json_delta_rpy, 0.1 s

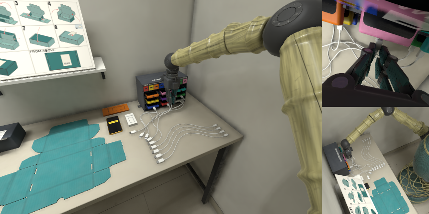R 874 -33 87, 0 0 -100, 44 -90 0, 11. Base. Camera 139 3 533, 83 3 -56, 3 -100 0

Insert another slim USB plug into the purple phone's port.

{"arm": {"position": {"x": 2.1, "y": 1.4, "z": -0.1}, "grip": 0.00}}
